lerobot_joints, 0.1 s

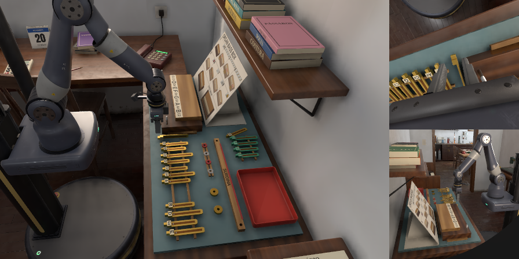R joints -5 32 105 0 43 7, 430 33 82, -1 0 -100, 3 100 0, 32. Torso joints 475. Base. Camera 444 -788 830, 12 72 -68, 99 -13 4
{"j1.pos": -5.1, "j2.pos": 32.2, "j3.pos": 105.4, "j4.pos": -0.3, "j5.pos": 42.9, "j6.pos": 6.8, "grip.pos": 29, "t1.pos": 474.7, "forward.pos": 0.0, "left.pos": 0.0, "turn_left.pos": 0.0}

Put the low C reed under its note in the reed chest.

{"j1.pos": -5.1, "j2.pos": 32.6, "j3.pos": 105.2, "j4.pos": -0.4, "j5.pos": 42.7, "j6.pos": 6.8, "grip.pos": 29, "t1.pos": 474.7, "forward.pos": 0.0, "left.pos": 0.1, "turn_left.pos": 0.0}
